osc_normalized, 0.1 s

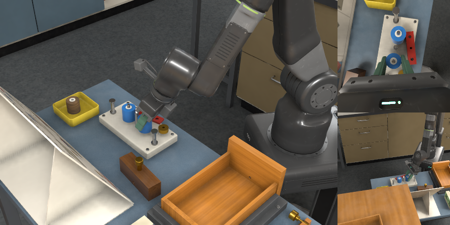R 477 -60 909, 32 -30 -90, -68 -73 0, 37. Camera 586 826 1641, -15 -77 -62, -98 18 1

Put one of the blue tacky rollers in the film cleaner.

[0.000, 0.000, -0.003, 0.000, 0.000, 0.000, 0.50]
